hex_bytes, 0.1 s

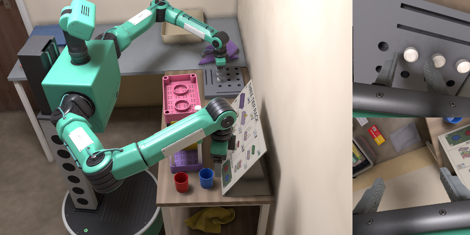R 76 930 797, -1 100 0, 21 0 98, 88. L 148 1201 1640, 0 100 0, -5 0 100, 42. Base. Camera 1269, -5 67 74, 100 7 0

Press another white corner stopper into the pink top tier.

8008008008008008003337FF8018548008008009D8800800800
